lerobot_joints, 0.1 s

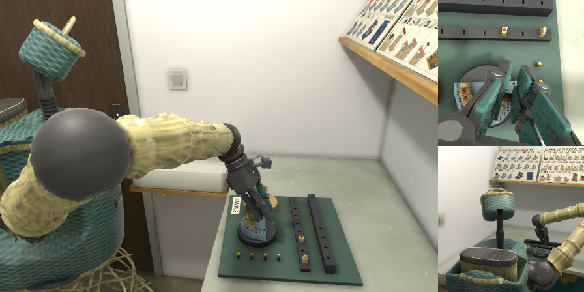R joints 137 39 54 127 -92 -73 104, 655 -150 119, 44 -18 -88, -39 -92 0, 12. Torso joints 492. Base. Camera 554 -885 646, -2 91 -40, 100 0 -4
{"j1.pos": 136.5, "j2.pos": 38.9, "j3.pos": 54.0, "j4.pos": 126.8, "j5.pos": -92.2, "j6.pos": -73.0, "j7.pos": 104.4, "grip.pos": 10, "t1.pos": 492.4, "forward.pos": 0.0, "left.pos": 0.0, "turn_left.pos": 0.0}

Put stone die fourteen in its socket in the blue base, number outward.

{"j1.pos": 136.1, "j2.pos": 39.0, "j3.pos": 53.8, "j4.pos": 126.9, "j5.pos": -92.1, "j6.pos": -72.7, "j7.pos": 104.4, "grip.pos": 0, "t1.pos": 492.4, "forward.pos": -0.1, "left.pos": 0.0, "turn_left.pos": 0.0}
